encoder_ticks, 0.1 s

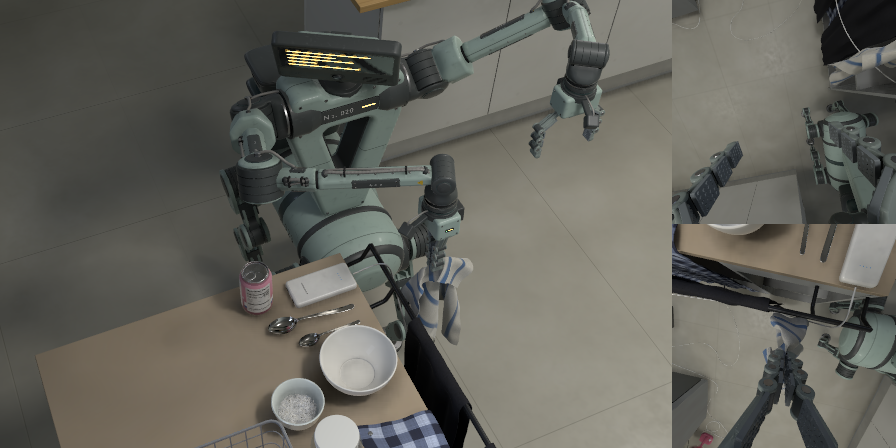R joints 118 18 -96 83 113 -94 155, 552 -5 944, 6 2 -100, -100 1 -6, 2. L joints 152 51 -122 88 -54 111 -147, 470 319 1070, 0 0 -100, 0 -100 0, 116. Torso joints 225. Camera 1522 -692 2458, -58 28 -77, 41 91 2
3394,2257,957,2993,3337,978,3811,2,3778,2628,661,3050,1430,3306,376,116,225

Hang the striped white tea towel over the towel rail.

3373,2317,949,3043,3322,985,3792,0,3779,2627,661,3051,1430,3306,376,116,225
